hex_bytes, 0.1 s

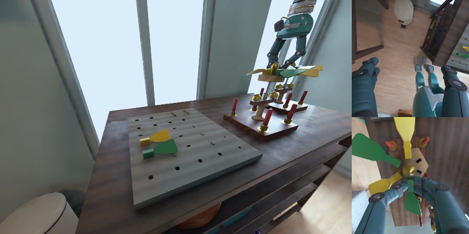R 392 13 478, 0 100 1, -34 -1 94, 7, tips 0 -13 145, 12 11 146, -12 12 146. L -409 -104 67, 0 100 0, 82 0 57, 126, tips 0 75 145, 12 -74 147, -12 -74 147. Base. Head -35 25. Camera 254, 0 42 91, 100 0 0

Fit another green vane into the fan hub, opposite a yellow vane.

800800814800800800FFF8007E481180081280F800813805800800800800800800000800800800800800800800800800800800800800800
